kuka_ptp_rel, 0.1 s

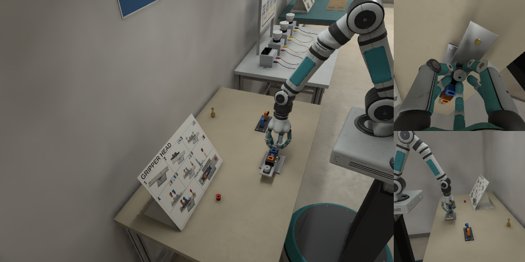R joints -12 19 136 25 27 -168, 408 121 92, -2 19 -98, -92 37 9, 34, tips 0 -25 147, 24 -8 146, 15 20 147, -15 20 146, -24 -8 147. Torso joints 758. Base. Camera 113 1067 1004, 49 -59 -64, -82 -57 -9

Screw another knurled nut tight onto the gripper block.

PTP_REL {A1 -0.02, A2 0.05, A3 0.13, A4 0.15, A5 -0.17, A6 -0.15}
GRIP(30.1)
SET_thumb({thumb_x 0.0, thumb_y 3.4, thumb_z -0.1})
SET_index({index_x -2.5, index_y 1.0, index_z 0.1})
SET_middle({middle_x -1.4, middle_y -2.6, middle_z 0.6})
SET_ring({ring_x 0.5, ring_y -1.6, ring_z -0.1})
SET_little({little_x 3.6, little_y 0.2, little_z 0.0})
